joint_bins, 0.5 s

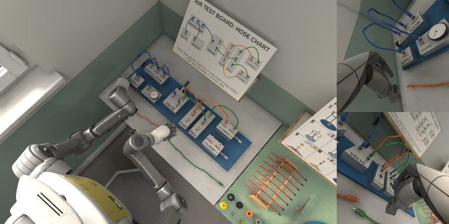R joints 22 4 -67 100 -36 -109 72, 494 7 834, 23 -29 -93, 93 -23 30, 10, tips 17 32 122, 18 70 124, 7 46 80, -11 43 71. L joints 10 17 -16 114 -23 -103 20, 524 372 860, -19 44 -88, -94 -34 4, 11, tips 17 -31 122, 18 -71 123, 7 -47 80, -11 -43 71. Torso joints 756. Base. Camera 329 -218 2036, 20 24 -95, 61 -79 -7

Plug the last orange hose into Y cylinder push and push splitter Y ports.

142 112 125 91 161 140 94 25 128 128 128 128 128 128 128 128 128 128 128 128 96 157 139 136 175 198 95 27 128 128 128 128 128 128 128 128 128 128 128 128 128 128 128 128
